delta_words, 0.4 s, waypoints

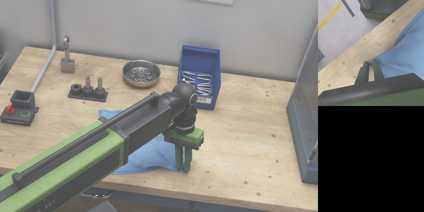R 171 970 850, 12 98 -17, -87 18 45, 15. Camera 987, 6 65 76, 100 -10 0

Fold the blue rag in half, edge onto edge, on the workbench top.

R left 3 up 9 tipaway 1 ccw 4 tipright 10 open 1
